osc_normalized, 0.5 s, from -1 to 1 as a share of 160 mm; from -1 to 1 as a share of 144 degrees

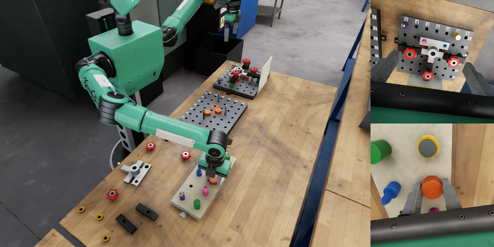R 780 -231 35, -1 0 -100, 97 25 -1, 33. L 387 453 286, 0 -1 -100, -18 98 0, 110. Base. Camera 1070 -684 824, -50 54 -67, 75 66 -4

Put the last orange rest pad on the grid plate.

[-0.003, 0.004, 0.086, 0.000, 0.000, 0.000, 0.58, 0.002, 0.000, -0.001, 0.000, 0.000, 0.000, -1.00, 0.000, 0.000, 0.000]
